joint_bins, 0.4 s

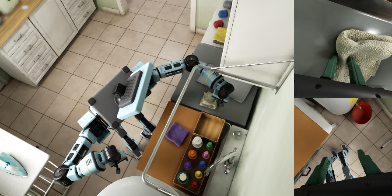R joints 151 69 -95 135 -65 98 -94, 341 -281 166, 1 0 -100, -31 -95 -1, 66. L joints 122 64 -96 72 98 -99 -64, 503 507 21, -24 -7 -97, -93 -28 25, 26. Torso joints 361. Base. Camera 862 -259 1596, -43 25 -87, 71 68 -16

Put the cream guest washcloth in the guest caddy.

128 128 128 128 128 128 128 153 126 122 128 115 135 117 122 41 128 128 128 128
